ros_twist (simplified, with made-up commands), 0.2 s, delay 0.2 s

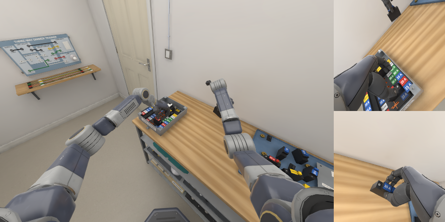R 668 -400 164, 0 0 -100, 34 -94 0, 18, tips 13 32 123, 25 64 125, 4 65 125, -10 43 56, -22 42 51. L 642 -5 137, 0 0 -100, -48 88 0, 53, tips 15 -13 124, 24 -80 125, 7 -81 126, -10 -41 66, -21 -39 59. Base. Head -3 43. Camera 121 -7 672, 73 -4 -68, -5 -100 0

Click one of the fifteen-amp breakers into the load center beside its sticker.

right_twist: {linear: {x: 0.000, y: 0.004, z: 0.002}, angular: {x: 0.00, y: 0.00, z: 0.00}}
right_gripper: {position: 0.003}
right_thumb: {thumb_x: 0.000, thumb_y: 0.000, thumb_z: 0.000}
right_index: {index_x: -0.005, index_y: -0.004, index_z: -0.004}
right_middle: {middle_x: 0.000, middle_y: 0.000, middle_z: 0.000}
right_ring: {ring_x: 0.000, ring_y: 0.000, ring_z: 0.000}
right_little: {little_x: 0.000, little_y: 0.000, little_z: 0.000}
left_twist: {linear: {x: 0.000, y: 0.004, z: 0.000}, angular: {x: 0.00, y: 0.00, z: 0.00}}
left_gripper: {position: 0.053}
left_thumb: {thumb_x: 0.000, thumb_y: 0.000, thumb_z: 0.000}
left_index: {index_x: 0.000, index_y: 0.000, index_z: 0.000}
left_middle: {middle_x: 0.000, middle_y: 0.000, middle_z: 0.000}
left_ring: {ring_x: 0.000, ring_y: 0.000, ring_z: 0.000}
left_little: {little_x: 0.000, little_y: 0.000, little_z: 0.000}
cmd_vel: {linear: {x: 0.020, y: 0.174}, angular: {z: 0.57}}
head: {pan: 0.00, tilt: 0.00}
